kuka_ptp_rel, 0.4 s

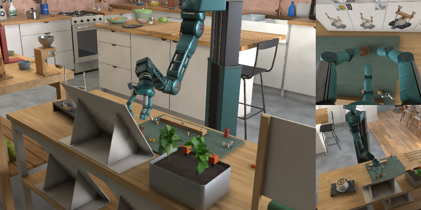R joints -39 30 102 34 -83 132, 463 397 111, 27 28 -92, 8 -96 -27, 45, tips 0 -31 152, 27 16 153, -27 15 152. Torso joints 616. Base. Camera 778 1880 713, -24 -91 -34, -97 26 0

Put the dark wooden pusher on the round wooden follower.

PTP_REL {A1 -1.23, A2 0.81, A3 -2.45, A4 0.72, A5 1.43, A6 -1.38}
GRIP(46.1)
